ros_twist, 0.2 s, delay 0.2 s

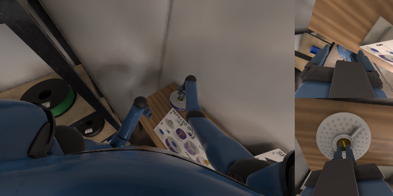R 646 -226 957, 0 0 -100, -52 -85 0, 16. L 393 78 1020, 13 -7 -99, -46 -89 0, 92. Base. Camera 98 11 1729, 53 9 -85, 16 -99 0

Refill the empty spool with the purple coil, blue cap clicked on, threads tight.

right_twist: {linear: {x: 0.013, y: -0.015, z: 0.025}, angular: {x: -0.01, y: 0.00, z: -1.07}}
right_gripper: {position: 0.053}
left_twist: {linear: {x: 0.000, y: 0.000, z: 0.000}, angular: {x: 0.00, y: 0.00, z: 0.00}}
left_gripper: {position: 0.092}
cmd_vel: {linear: {x: 0.000, y: 0.000}, angular: {z: 0.00}}
